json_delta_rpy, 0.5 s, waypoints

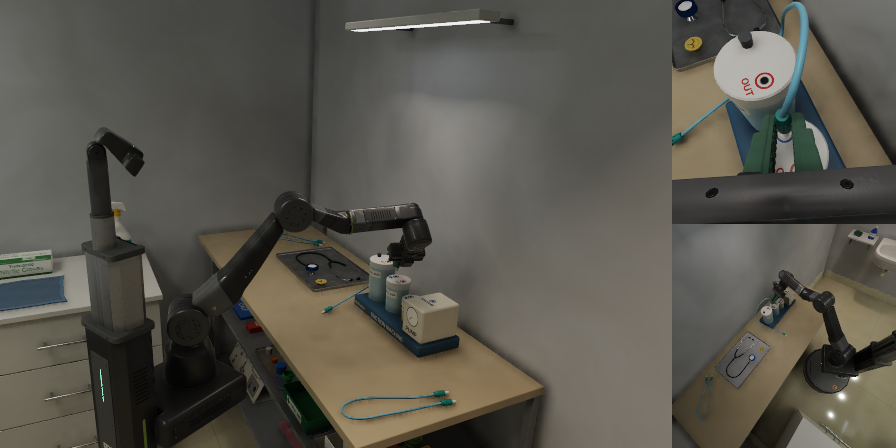R 660 -344 205, 52 52 -68, 71 -71 0, 13. Base. Camera -789 -1113 833, 78 56 -29, 59 -81 4

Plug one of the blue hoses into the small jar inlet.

{"arm": {"position": {"x": -0.6, "y": 3.1, "z": -17.9}, "rotation": {"roll": 0.3, "pitch": -0.6, "yaw": 0.0}, "grip": 0.00}, "base": {"forward": 0.1, "left": 0.0, "turn_left": 0.0}}
